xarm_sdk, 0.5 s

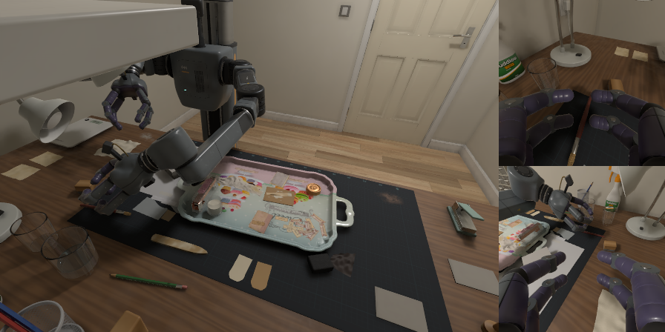R 647 66 143, 71 41 -57, 50 -87 0, 53, tips 22 -36 176, 22 36 176, -22 36 176, -22 -36 176. L 901 165 69, 37 -77 -53, -90 -43 0, 24, tips 22 22 156, 22 -22 156, -22 -22 156, -22 22 156. Camera 1192 692 506, -76 -27 -59, -35 94 3
right.set_servo_cartesian([647.4, 65.8, 143.3, 179.9, -55.1, 30.1])
right.set_gripper_position(295)
right.move_thumb(22.1, -35.9, 175.8)
right.move_index(22.1, 35.8, 175.8)
right.move_middle(-22.1, 35.7, 175.9)
right.move_ring(-22.1, -35.9, 175.7)
left.set_servo_cartesian([900.6, 165.4, 69.0, 179.5, -58.3, -64.0])
left.set_gripper_position(137)
left.move_thumb(22.3, 21.9, 155.7)
left.move_index(22.1, -21.7, 156.1)
left.move_middle(-22.1, -22.0, 155.7)
left.move_ring(-22.1, 21.6, 155.8)

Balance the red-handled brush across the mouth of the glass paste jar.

right.set_servo_cartesian([647.3, 65.9, 143.4, 180.0, -55.1, 30.1])
right.move_thumb(22.1, -35.9, 175.5)
right.move_index(22.1, 35.5, 175.7)
right.move_middle(-22.1, 36.0, 175.9)
right.move_ring(-22.1, -35.8, 175.8)
left.set_servo_cartesian([905.7, 155.0, 61.5, 179.5, -58.3, -65.0])
left.set_gripper_position(138)
left.move_thumb(22.2, 21.8, 155.7)
left.move_index(22.1, -21.6, 156.2)
left.move_middle(-22.1, -21.8, 155.8)
left.move_ring(-22.1, 22.1, 155.6)
